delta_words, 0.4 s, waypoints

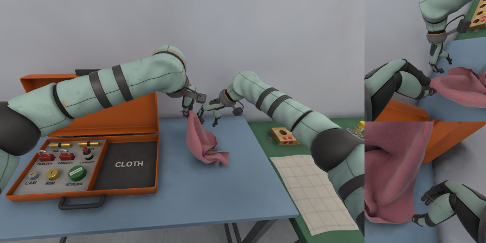R 105 430 506, 0 100 -1, -93 1 37, 34, tips 13 16 105, 18 63 105, 3 62 105. L 20 311 423, 2 100 5, -36 5 -93, 0, tips 11 -31 104, 18 -40 105, 3 -41 105. Base. Camera 492, 1 64 77, 100 -1 0

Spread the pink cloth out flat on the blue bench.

R left 4 down 3 away 2 tipaway 0 open 1t500500500i500500500 L right 0t507464478i496523486m502513492 B500500500
